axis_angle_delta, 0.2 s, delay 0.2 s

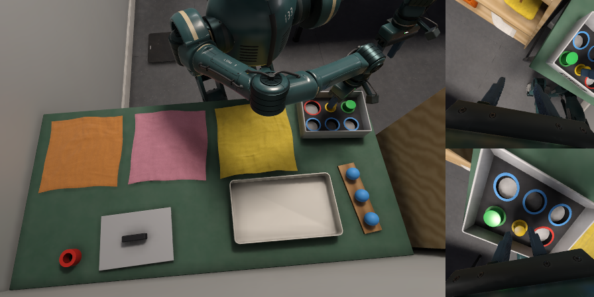R 347 169 66, 1 0 -100, 23 -97 0, 34. L 295 368 125, 17 -1 -99, -7 -100 0, 60. Base. Camera 575 -362 798, -31 14 -94, 44 90 -1

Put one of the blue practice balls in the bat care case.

right position: 0.2 -3.2 5.5; rotation: -0.01 -0.71 -0.70 1.1; gripper: 7.0
left position: 0.0 0.0 0.0
base: 0.0 0.0 0.0
